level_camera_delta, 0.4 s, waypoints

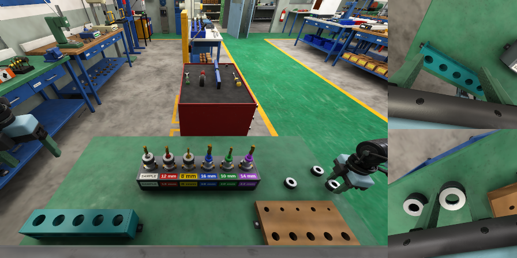R 546 558 293, 0 100 2, -19 1 -98, 42. L -439 339 260, -1 100 1, 94 0 35, 90. Base. Head 0 42. Camera 600, 0 67 74, 100 0 0

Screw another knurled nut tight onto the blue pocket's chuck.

R416434500500443500491 L500500500 B500500500
